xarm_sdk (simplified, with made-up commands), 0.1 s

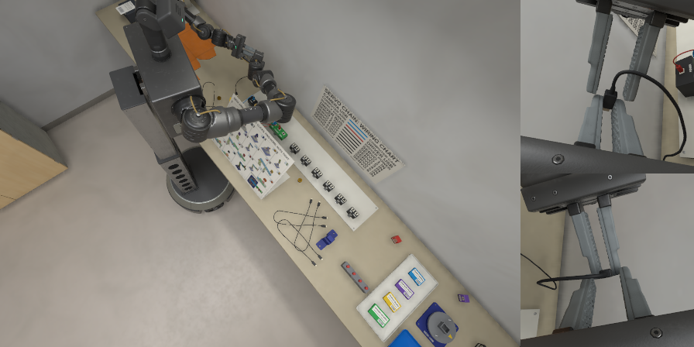R 528 200 1101, 41 79 -46, 45 26 85, 28. L 530 226 1091, 74 -64 -19, -45 -27 -85, 12. Base. Camera 32 -768 2284, 19 27 -94, 91 -41 6
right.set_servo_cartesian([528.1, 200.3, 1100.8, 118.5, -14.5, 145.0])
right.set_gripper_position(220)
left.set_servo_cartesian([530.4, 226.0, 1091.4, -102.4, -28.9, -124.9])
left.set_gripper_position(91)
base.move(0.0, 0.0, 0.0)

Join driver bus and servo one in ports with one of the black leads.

right.set_servo_cartesian([527.6, 199.9, 1100.6, 118.5, -14.5, 145.0])
right.set_gripper_position(4)
left.set_servo_cartesian([530.4, 225.8, 1091.5, -102.4, -28.9, -124.9])
left.set_gripper_position(0)
